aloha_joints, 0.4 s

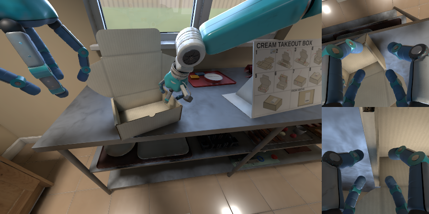R joints 77 33 -95 87 56 -53 26, 544 -101 79, 42 9 -90, 45 84 30, 50, tips 0 -32 123, 34 0 124, 0 32 123, -32 0 123. L joints 85 51 -74 127 88 -86 34, 350 139 247, 8 0 -100, -51 86 -4, 52, tips 0 33 123, 33 0 123, 0 -33 123, -33 0 123. Torso joints 502. Base. Head -7 39. Camera 161 -11 326, 77 -10 -63, -13 -99 0
[1.478, 0.892, -1.299, 2.214, 1.538, -1.502, 0.594, 0.42, 0.000, 0.033, 0.123, 0.033, 0.000, 0.123, 0.000, -0.033, 0.123, -0.033, 0.000, 0.123, 1.344, 0.581, -1.657, 1.514, 0.977, -0.932, 0.456, 0.40, 0.000, -0.032, 0.123, 0.034, 0.000, 0.124, 0.000, 0.032, 0.123, -0.032, 0.000, 0.123, 0.502, 0.000, 0.000, 0.000, -0.128, 0.680]

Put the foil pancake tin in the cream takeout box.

[1.478, 0.891, -1.299, 2.214, 1.538, -1.502, 0.595, 0.42, 0.000, 0.033, 0.123, 0.034, 0.000, 0.124, 0.000, -0.034, 0.123, -0.034, 0.000, 0.123, 1.388, 0.696, -1.627, 1.707, 1.039, -1.060, 0.676, 0.47, 0.000, -0.037, 0.123, 0.037, 0.000, 0.123, 0.000, 0.037, 0.123, -0.036, 0.000, 0.123, 0.502, 0.000, 0.000, 0.000, -0.128, 0.680]
